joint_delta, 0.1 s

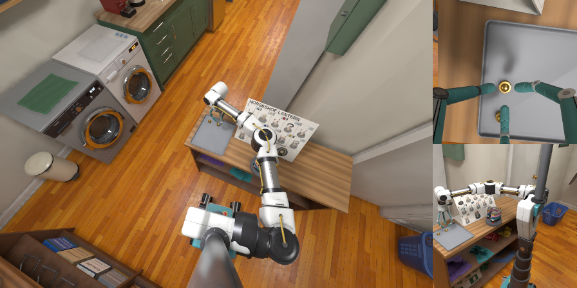R joints 90 -9 -95 52 92 -86 -86, 662 151 62, -1 0 -100, -84 54 1, 36, tips 0 -24 200, 21 12 199, -22 12 199. Torso joints 370. Base. Camera 61 15 1013, 40 10 -91, 25 -97 0

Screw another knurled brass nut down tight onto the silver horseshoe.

R487502494504488515497501t500500500i500500500m500501500 B500500500
